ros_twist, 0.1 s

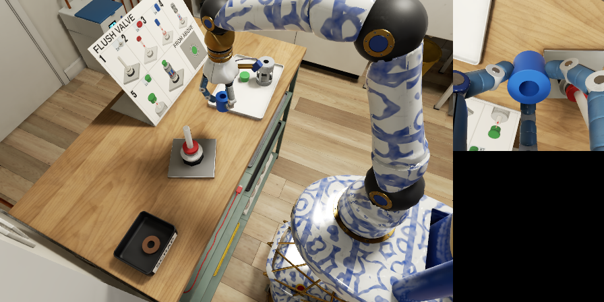R 519 -97 163, 0 -1 -100, 9 100 -1, 35, tips 0 -25 146, 23 14 146, -22 12 146. Base. Camera 248 400 761, 26 -48 -84, -90 -44 -3

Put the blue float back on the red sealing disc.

twist: {linear: {x: 0.070, y: 0.208, z: 0.103}, angular: {x: 0.03, y: -0.01, z: 0.30}}
gripper: {position: 0.020}
thumb: {thumb_x: 0.000, thumb_y: -0.027, thumb_z: 0.014}
index: {index_x: 0.023, index_y: 0.010, index_z: 0.015}
middle: {middle_x: -0.020, middle_y: 0.009, middle_z: 0.015}
cmd_vel: {linear: {x: 0.000, y: 0.000}, angular: {z: 0.00}}
